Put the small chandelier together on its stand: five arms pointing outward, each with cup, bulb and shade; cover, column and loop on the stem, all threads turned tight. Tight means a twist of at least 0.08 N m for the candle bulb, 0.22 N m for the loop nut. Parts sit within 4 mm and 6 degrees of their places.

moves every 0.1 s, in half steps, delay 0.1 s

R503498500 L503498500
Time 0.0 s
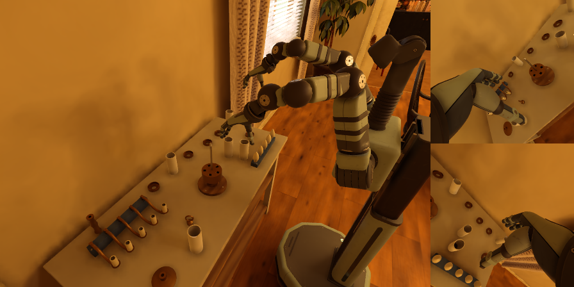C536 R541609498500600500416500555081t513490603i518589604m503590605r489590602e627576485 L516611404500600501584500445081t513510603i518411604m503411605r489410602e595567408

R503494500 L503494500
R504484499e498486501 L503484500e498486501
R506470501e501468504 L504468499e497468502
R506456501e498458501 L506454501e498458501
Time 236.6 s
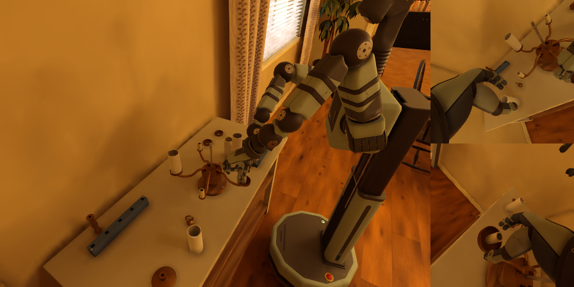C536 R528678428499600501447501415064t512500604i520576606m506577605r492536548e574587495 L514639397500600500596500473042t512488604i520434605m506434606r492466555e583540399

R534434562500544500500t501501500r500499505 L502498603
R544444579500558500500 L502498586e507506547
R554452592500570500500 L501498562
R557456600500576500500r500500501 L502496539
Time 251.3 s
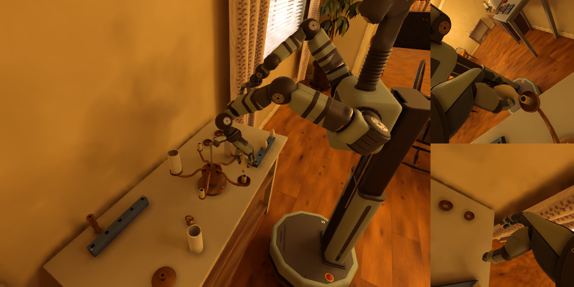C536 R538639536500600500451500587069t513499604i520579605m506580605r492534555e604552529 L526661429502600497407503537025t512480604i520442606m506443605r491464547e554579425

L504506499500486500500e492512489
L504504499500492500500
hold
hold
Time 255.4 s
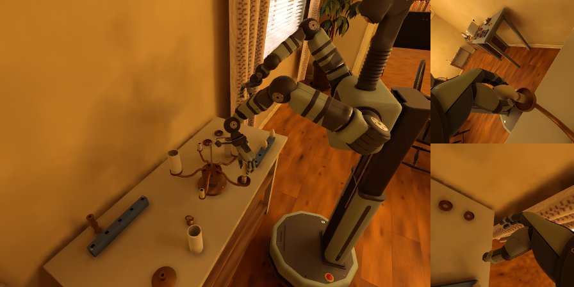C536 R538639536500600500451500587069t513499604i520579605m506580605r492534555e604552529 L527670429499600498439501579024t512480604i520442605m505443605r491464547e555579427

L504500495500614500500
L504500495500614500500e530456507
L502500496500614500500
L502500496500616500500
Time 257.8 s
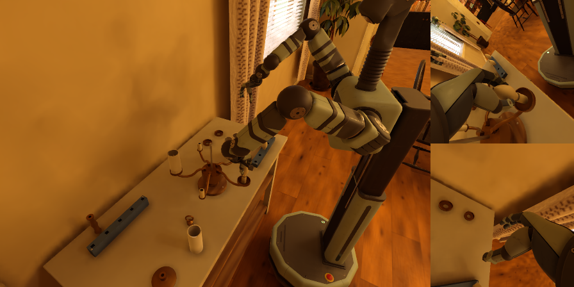C536 R538638536500600500451500587069t513499604i520579605m506580605r492534555e604552529 L527670428502600501437502423024t512480604i520442605m505443605r491464547e552571388

L506500501498598501500
L506500501500572500500
L506500501499536498500
L504500499500510500500
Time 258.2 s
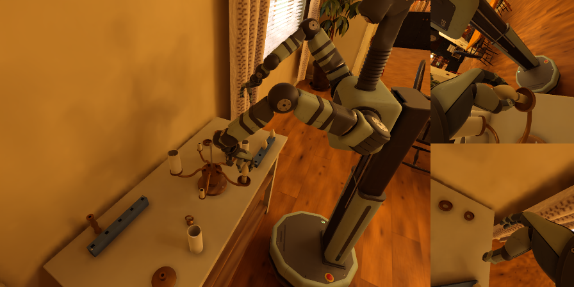C536 R538639536500600500451500587069t513499604i520579605m506580605r492534555e604552529 L527670429502600499403501474024t512480604i520442605m505443605r491464547e549576405

hold
hold
Lt500483495i499509497m501506498
L504498499t500493498i500504499m500503499
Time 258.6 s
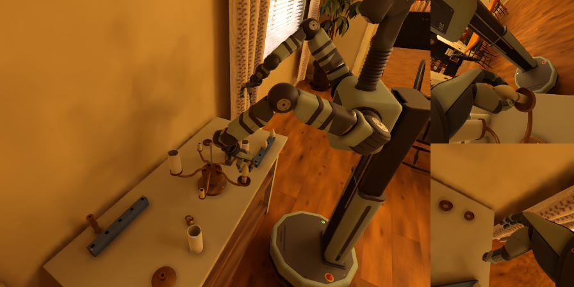C536 R538638536500600500451500587069t513499604i520579605m506580605r492534555e604552529 L527670428502600499403501476024t512480604i520442605m505443605r491464547e549576406

L504496499t501500500i500499500m499500500
L503496500500492500500t501500500m499499500
L502496499500454500500t501500500i500499500m500499500
L503496498498414501500i500499500m500499500
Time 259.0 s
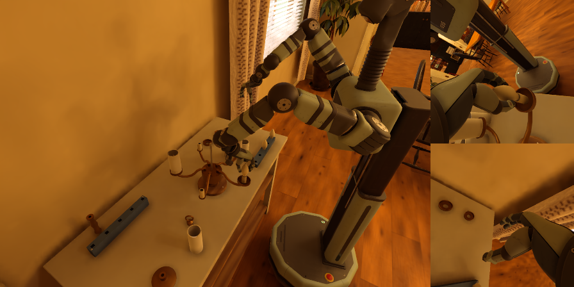C536 R538638536500600500451500587069t513499604i520579605m506580605r492534555e604552529 L527670429502600499405501470028t511482604i520441605m504442605r491464547e549576406

L502496496498392501500t500501500i500497500m500498500e512472406
L502496496500388503500t501505500i500494500m500494500r500501502
L503496498500388503500m501494500r500501504
L503498500500390503500t501503500r501502505
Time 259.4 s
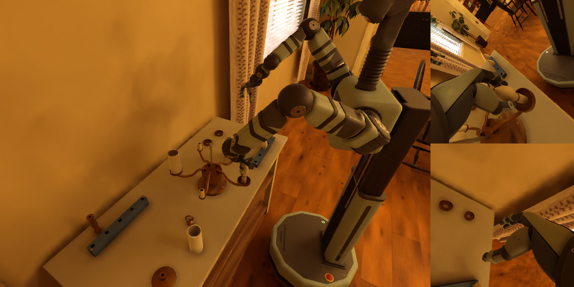C536 R538638536500600500451500587069t513499604i520579605m506580605r492534555e604552529 L527669428501600500453501412035t512485604i520437605m504438605r491465548e552570388

L501498502498388501500r501501505
L500498500498388501500r500501504
L500498500500388503500r500500503
L500498500498390504500
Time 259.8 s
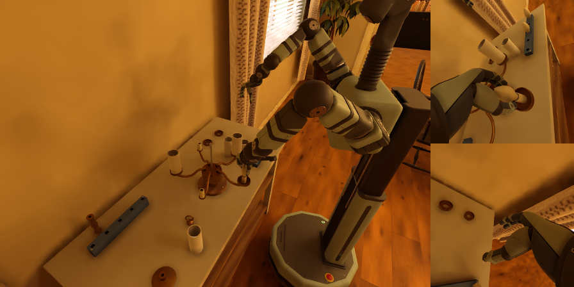C536 R538638536500600500451500587069t513499604i520579605m506580605r492534555e604552529 L527669428501600500533500406040t512487604i520435605m505435605r492466554e559564377

L500496500497400502500e507478542
L501496502498412501500
L501498502500418503500
L501498502500420503500e504484619
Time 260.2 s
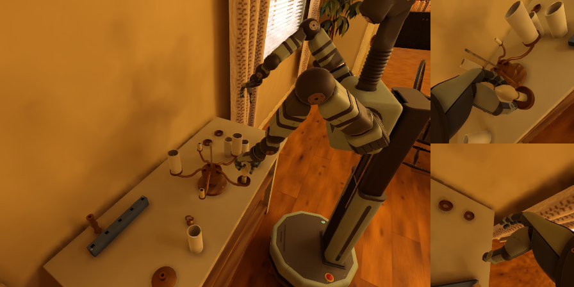C536 R538638536500600500451500587069t513499604i520579605m506580605r492534555e604553529 L527669428501600500587499450040t512487604i520435605m505435605r492466555e561558385

L501498502500422503500e501498604
L501498502500418500500e495516586
L500498497500406500500
L499498496500398503500e506524595
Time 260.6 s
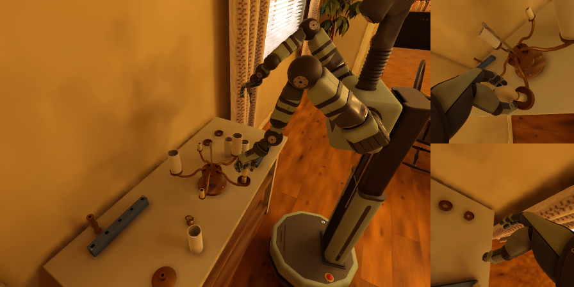C536 R538638536500600500451500587069t513499604i520579605m506580605r492534555e604552529 L528669429501600500600499507040t512487604i520435605m505435605r492466555e561557406

L500498497500392503500
L502498499500388503500
L502498499498388501500
L502500499500386500500
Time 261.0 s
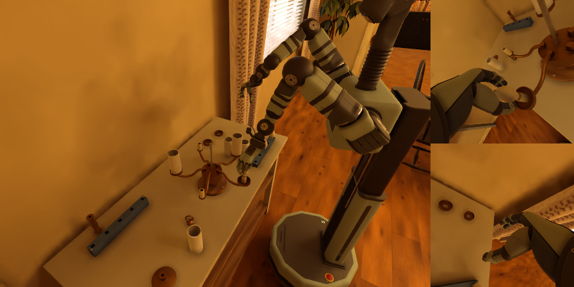C536 R538638536500600500451500587069t513499604i520579605m506580605r492534555e603552529 L527669428500600500565500576040t512487604i520435605m505435605r492466555e562563422

L502500496500386500500
L502500496500388500500
L503500498500388500500e477552510
L503500498500388500500e480548507
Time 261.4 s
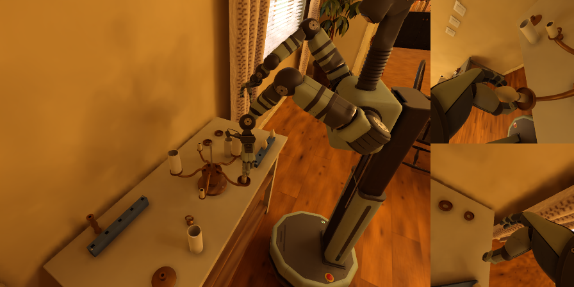C536 R538639536500600500451500587069t513499604i520579605m506580605r492534555e604552529 L527669428500600500488500599040t512487604i520435605m505435605r492466555e558572427

L503500498498390501500
L503502498498394501500e473540478
L503502498500400500500
L502500496500416500500e473522448
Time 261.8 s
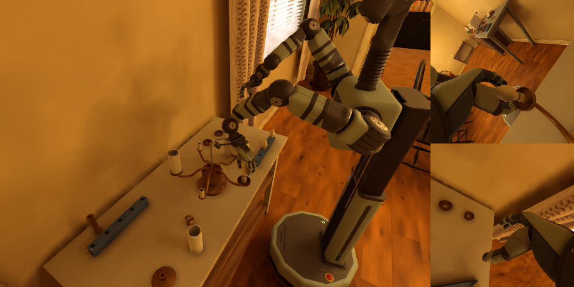C536 R538638536500600500451500587069t513499604i520579605m506580605r492534555e604552529 L527670429500600500420500560040t512487604i520435605m505435605r492466555e553581425

L505502496500444500500
L506500498500470500500
L504500499500488500500
L503498500
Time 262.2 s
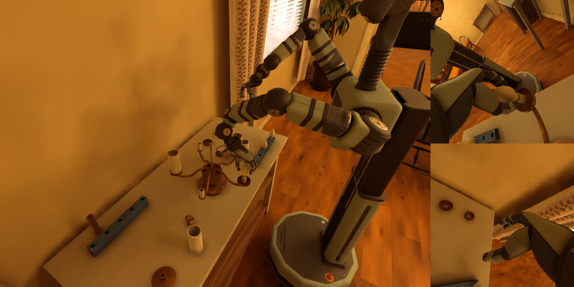C536 R538638536500600500451500587069t513499604i520579605m506580605r492534555e604552529 L527670428500600500404500527040t512487604i520435605m505435605r492466555e548584415

hold
hold
hold
L504498499t500497500i500503500m500503500
L506498501t500494500i500506500m500506500
